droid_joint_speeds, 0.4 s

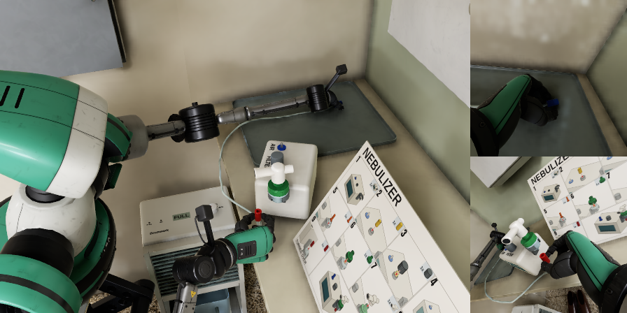R joints 55 37 -57 133 24 -51 113, 445 103 106, 3 93 -37, 100 -3 -2, 2, tips 16 35 124, 17 60 125, 7 45 63, -10 43 56, -22 42 51. L joints 77 42 -39 38 2 -70 129, 676 671 17, 61 35 -71, 49 -87 0, 17, tips 16 -25 124, 15 -69 125, 6 -44 74, -10 -40 66, -21 -39 60. Torso joints 173. Base. Camera 487 -606 867, -9 77 -64, 100 6 -7

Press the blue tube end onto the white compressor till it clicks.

[0.00, 0.00, 0.00, 0.00, 0.00, 0.00, 0.00, 1.00, 0.000, 0.000, 0.000, 0.000, 0.000, 0.000, 0.000, 0.000, 0.000, 0.000, 0.000, 0.000, 0.000, 0.000, 0.000, 0.00, 0.00, 0.00, -0.01, 0.00, 0.01, 0.00, 0.93, 0.000, -0.008, 0.001, 0.000, 0.012, 0.000, 0.000, 0.000, 0.000, 0.000, 0.000, 0.000, 0.000, 0.000, 0.000, 0.000, 0.000, 0.000, 0.000]
